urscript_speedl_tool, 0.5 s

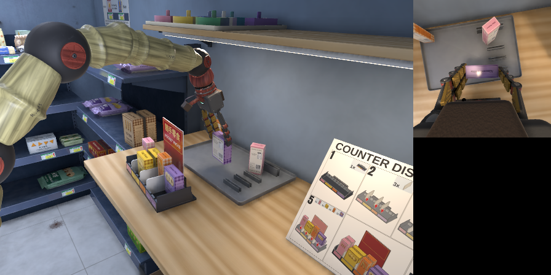R 57 395 936, 30 94 18, 50 1 -86, 78. Base. Camera 565, 1 39 92, 100 -2 0

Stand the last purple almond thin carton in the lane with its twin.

speedl(in_tool([-0.065, 0.049, -0.053, 0.37, -0.03, -1.10]), a=5)
rq_move(119)
set_base([0.000, 0.000, 0.000])
